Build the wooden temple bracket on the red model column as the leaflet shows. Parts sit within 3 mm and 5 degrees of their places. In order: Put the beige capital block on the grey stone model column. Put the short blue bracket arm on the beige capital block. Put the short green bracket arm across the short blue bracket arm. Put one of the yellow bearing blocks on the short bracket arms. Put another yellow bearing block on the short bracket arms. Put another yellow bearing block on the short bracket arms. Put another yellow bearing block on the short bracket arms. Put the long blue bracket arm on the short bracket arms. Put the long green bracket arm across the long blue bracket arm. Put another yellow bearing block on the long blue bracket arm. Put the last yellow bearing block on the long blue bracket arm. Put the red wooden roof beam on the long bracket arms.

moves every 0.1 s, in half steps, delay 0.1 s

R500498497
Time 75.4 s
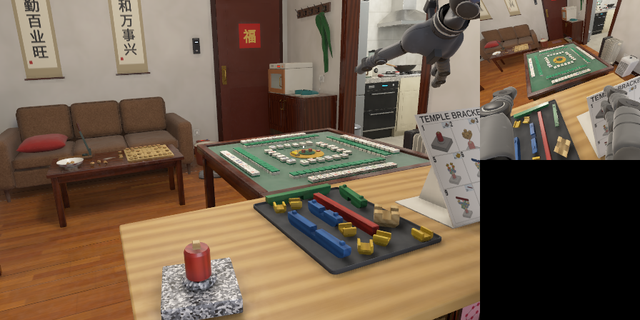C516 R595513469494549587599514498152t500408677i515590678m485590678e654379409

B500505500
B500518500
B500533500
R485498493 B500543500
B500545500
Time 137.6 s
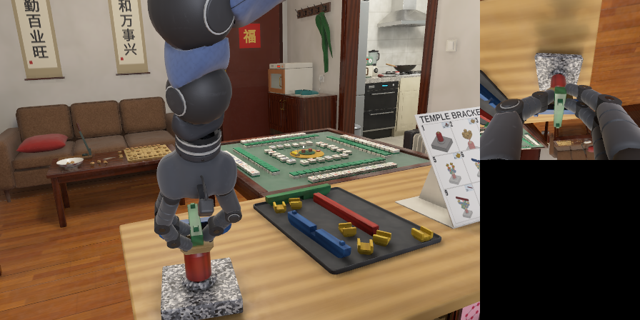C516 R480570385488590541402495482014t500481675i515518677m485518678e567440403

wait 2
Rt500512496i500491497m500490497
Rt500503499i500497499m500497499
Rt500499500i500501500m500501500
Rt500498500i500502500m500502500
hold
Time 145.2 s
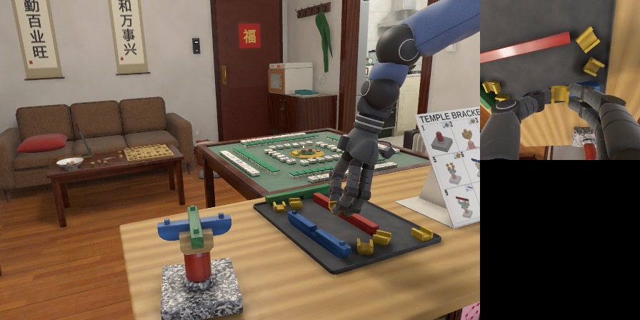C516 R553584444469595498512502401027t500475676i515524678m485525678e675450435

R422452451520506520500
R418454449517504520500
R416456450513502518500e461498504
R416456450507500512500e447488502
R416454450502498509500e437482499
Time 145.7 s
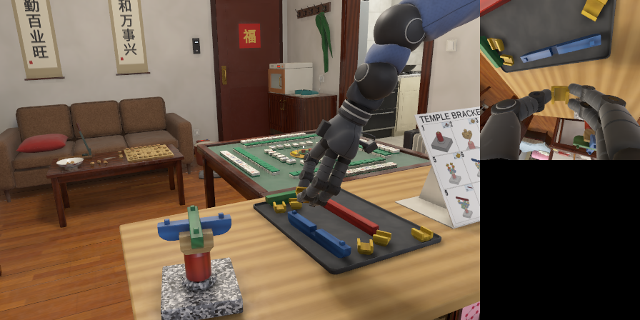C516 R532571432454587515506520402027t500475676i515524678m485525678e666446435

R414454451e434484499
R416456453497498502500e428486496
R414458451494496499500e422482493
R413460450492494496500e414480489
R409464450489494488500e401478484
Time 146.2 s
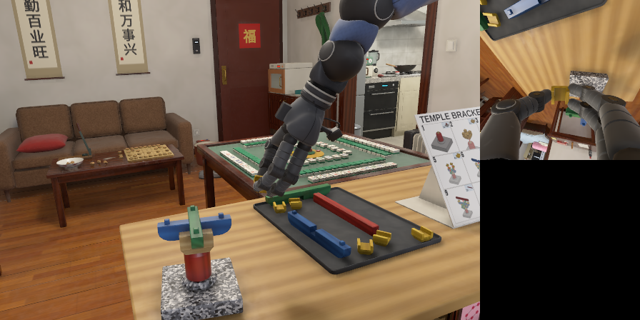C516 R509559419451586513507519402027t500475676i515524678m485525678e646440434

R406468450485492483500e388478476
R409476450483492477500
R409482450483492477500
R410490452487494479500
R416500453491494484500e383504459
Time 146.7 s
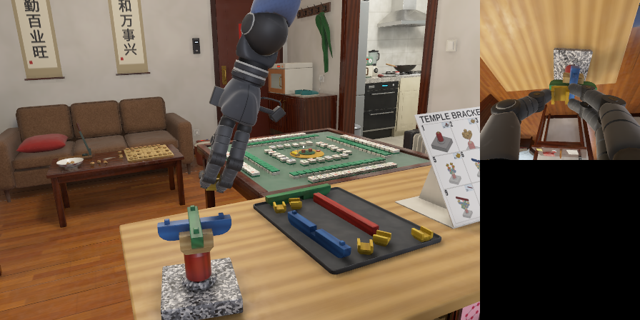C516 R484552406465594497516503401027t500475676i515524678m485525678e615434426

R428510459496496491500
R445518469
R469524481
R486522491
R495510496
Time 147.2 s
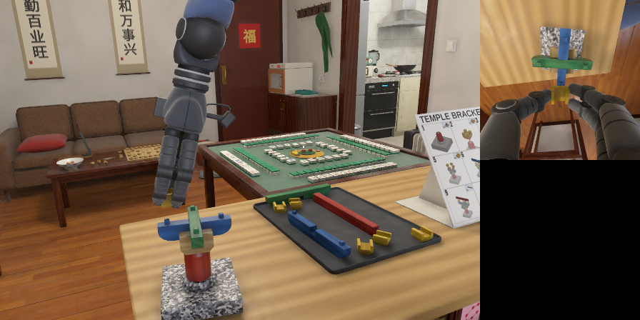C516 R467557397473596492518497402027t500475676i515524678m485525678e592438419

R499502496500500500500
hold
hold
hold
hold
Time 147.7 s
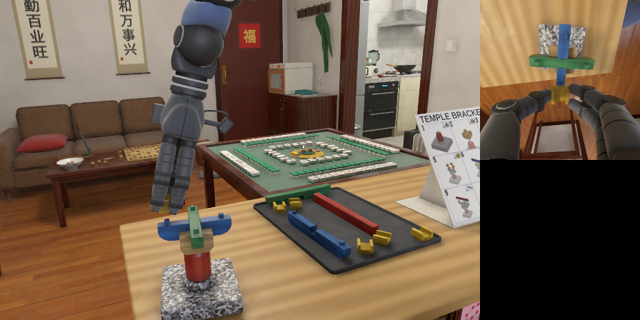C516 R466558396473596492518497402027t500475676i515524678m485525678e591438419

R502498499
hold
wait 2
R500500497500502500500
R499506496
R499508496500504500500
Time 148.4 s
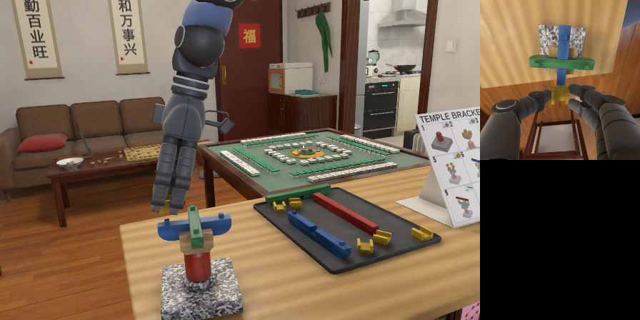C516 R467559396473596492518497402027t500475676i515524678m485525678e592439419

R499510496499506498500
R500510497
R499508498500502500500
R499504498
R500504497
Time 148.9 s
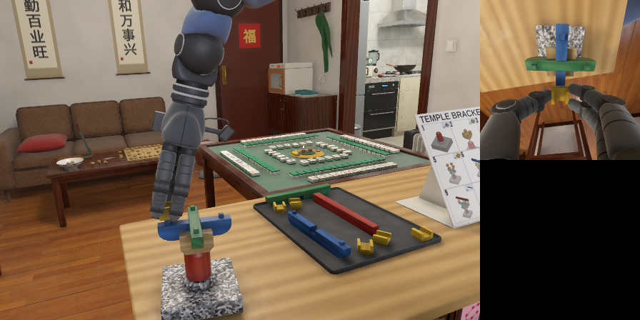C516 R466561396473596493514496401027t500475676i515524678m485525678e591441419

R500504497
R500506497
R499506498
R499506498
R499504498
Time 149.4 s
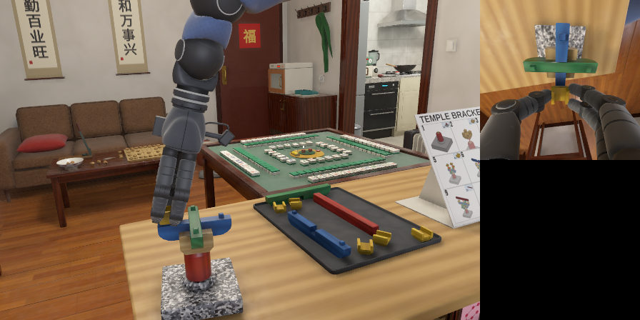C516 R466564396473596493514496401027t500475676i515524678m485525678e591443420

R500502497
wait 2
Rt500507498i500494498m500495499
Rt500502500i500498500m500499500
Rt500499500i500501500m500501500
Rt500498500i500503500m500502500
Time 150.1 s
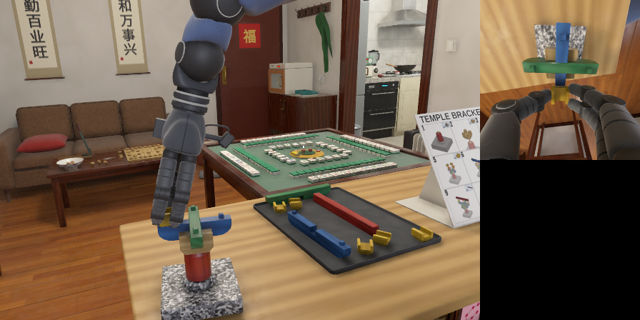C516 R466564396473596493514496401028t500474676i515524678m485526678e590443420

Rt500497500m500503500
hold
Rt500499500i500502500m500501500
Rt500499500
R500494497t500497500i500503500m500501500
R500482497
R506470501e506480495
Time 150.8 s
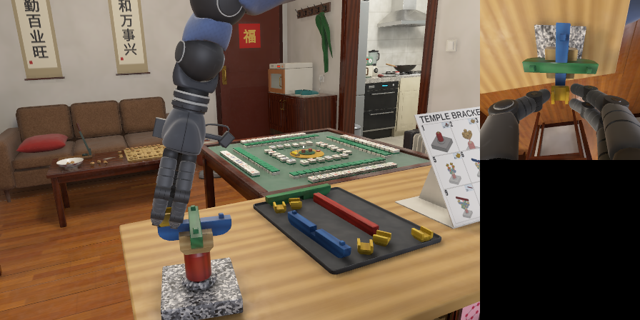C516 R466563396473596493514496401038t500469676i515529678m485529678e591442420

R521468505m500501500
R540474510500504500500t500498500i500502500m500503500
R562486517502514503500
R579496523506520505500i500502500m500502500
R591506525508524511500e593500536
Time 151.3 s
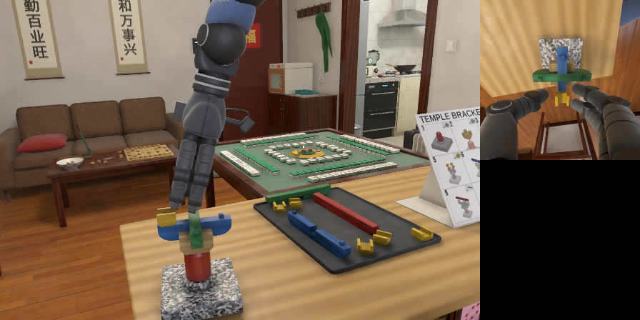C516 R477558399471596496508498400042t500467677i515531678m485532678e600438422

R592512524510528517500e603504536
R589514524511528519500
R585516521511528519500
R589518524510530517500e591520525
R592520524508530514500e583516518
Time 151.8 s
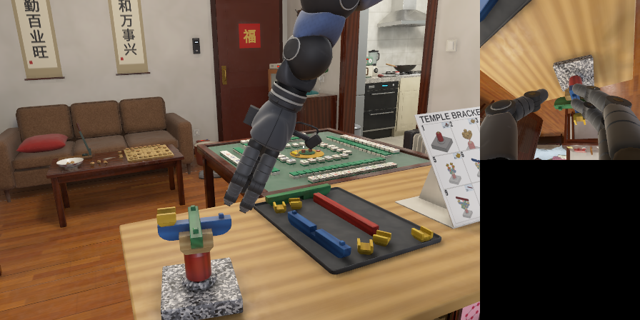C516 R501561407457589515481507402043t500467677i515532678m485532678e627439431

R593518526503530508500e578514515
R596520526498530501500e573512511
R597518528496532501500e569508506
R597518528494532499500e570506503
R596518529496532498500e567508503
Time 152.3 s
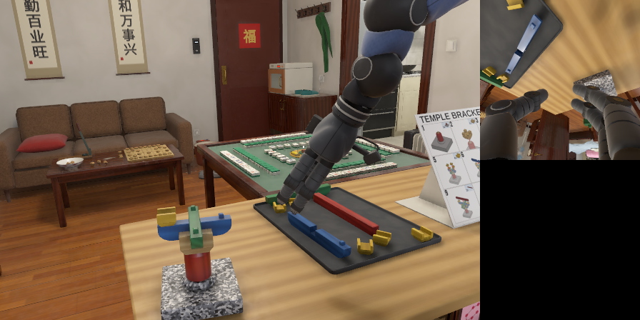C516 R528567415458586528453506412043t500467677i515532678m485532678e648442435

R596518529496532498500e564506500
R595518527497532500500e569508499
R596518529496532498500e570510498
R596518529492532496500e568506495
R591516530489530496500e568506492
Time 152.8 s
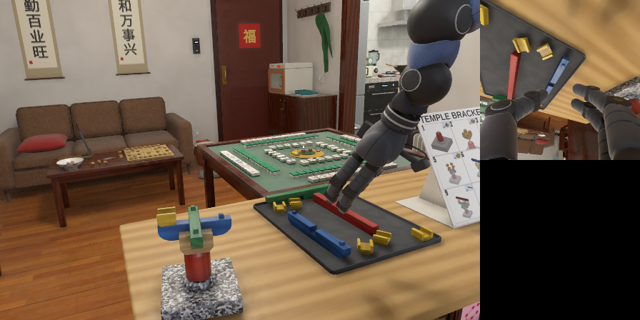C516 R558573425469588535427501432043t500467677i515532678m485532678e671444434

R585516527483526490500e564504490
R576512526478524487500e556500488
R568510525474522485500e549498489
R564510523473518483500
R564512523471518484500
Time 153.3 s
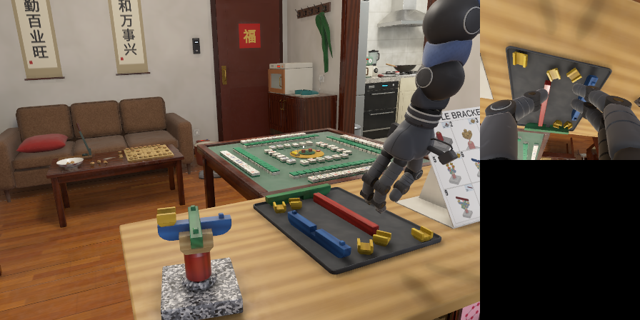C516 R578577431484596523414498448043t500467677i515532678m485532678e684444432

R565516524471518487500
R568522525473518487500e541520495
R568526525477518489500e538520494
R560532520484514492500e535526497
R546538516492510496500e526530498
